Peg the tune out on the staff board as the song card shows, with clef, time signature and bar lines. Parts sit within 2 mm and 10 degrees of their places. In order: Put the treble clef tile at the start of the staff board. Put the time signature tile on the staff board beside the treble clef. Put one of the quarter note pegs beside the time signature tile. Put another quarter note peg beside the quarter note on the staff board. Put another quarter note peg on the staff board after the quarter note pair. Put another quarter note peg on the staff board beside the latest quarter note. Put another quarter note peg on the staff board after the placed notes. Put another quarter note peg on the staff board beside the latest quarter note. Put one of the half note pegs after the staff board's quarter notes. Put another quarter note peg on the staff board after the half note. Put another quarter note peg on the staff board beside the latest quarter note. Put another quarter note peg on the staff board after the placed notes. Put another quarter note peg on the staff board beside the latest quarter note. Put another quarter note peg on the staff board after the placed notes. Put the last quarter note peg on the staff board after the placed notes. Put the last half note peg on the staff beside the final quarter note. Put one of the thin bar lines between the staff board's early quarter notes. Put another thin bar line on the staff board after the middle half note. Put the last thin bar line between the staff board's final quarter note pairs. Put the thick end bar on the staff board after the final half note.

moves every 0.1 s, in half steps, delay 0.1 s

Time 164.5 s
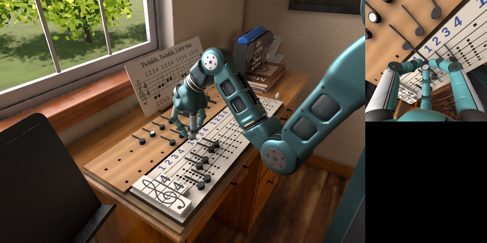C533 R505612409499600500594501465015t500484651i513508651m487508652e555593362

R599502520500498500500
R588508518
R573516514
R548522510
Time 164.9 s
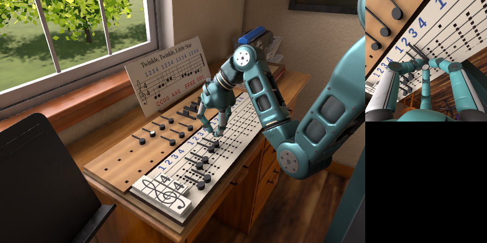C533 R526613413498600500594502466015t500484651i513508651m487508652e566596359

R527524506
R511522502500500500500
R502516502
R500510500
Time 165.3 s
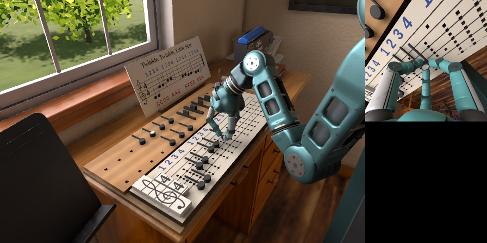C533 R530617414498600500594502466015t500484651i513508651m487508652e568596357

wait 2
R500500500i488492493m513491492
Ri488492493m513491492
Ri488492493m513491492
Rm512491493
R500502498m512491493
R500506498m512491493
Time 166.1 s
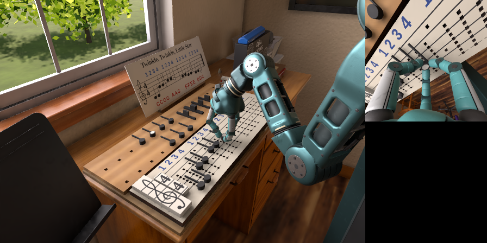C533 R530618414498600500594502466015t500484651i513508651m487508651e568597357

R500510498i488492494m512491493
R502512500i488492494m512491493
R502512500i488492493m512491492
R500512500i488492493m512491493
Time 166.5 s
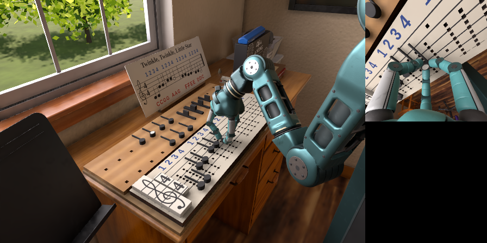C533 R530620414498600500594502466015t500484651i513508652m487508651e569597355

R500510500i488492493m512491493
R500508500i488492493m512491493
Ri488492493m512491493
Ri489492493m512491492
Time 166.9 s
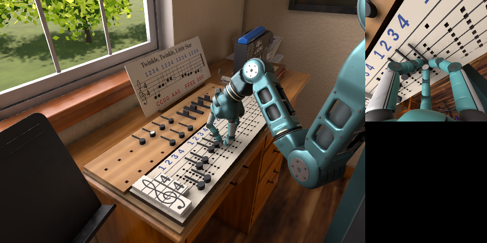C533 R530622414498600500594502466015t500484651i513508651m487508651e569597355

R500502500i489492493m512491492
Ri489492493m512491492
Ri489492494m512491493
Rt500506497i493495496m508494496
R500504500t500502499i498499499m502499499
Rt500499500i501500500m499500500
Rt500499500i501501500m499501500
Rt500498500i502501500m498501500
